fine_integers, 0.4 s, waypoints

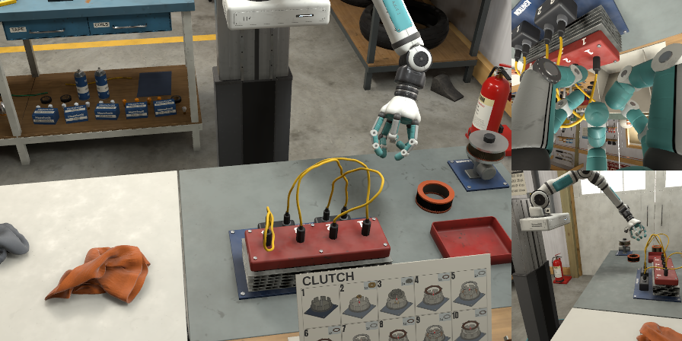R 699 260 260, 55 -35 -76, 84 16 52, 35, tips 0 -31 147, 26 -8 108, 14 20 146, 12 -17 93, -23 -8 147. Base. Camera 1893 -260 1164, -79 11 -61, 14 99 0
69936,26023,25969,16755,17805,1677,3468,0,-3091,14687,2567,-810,10847,1423,1963,14626,1229,-1686,9297,-2314,-791,14705,0,0,0

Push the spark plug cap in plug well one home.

69276,26440,27542,16793,17800,1620,3462,0,-3152,14740,2574,-816,10842,1409,1960,14629,1219,-1680,9299,-2287,-862,14655,-5,-2,-2
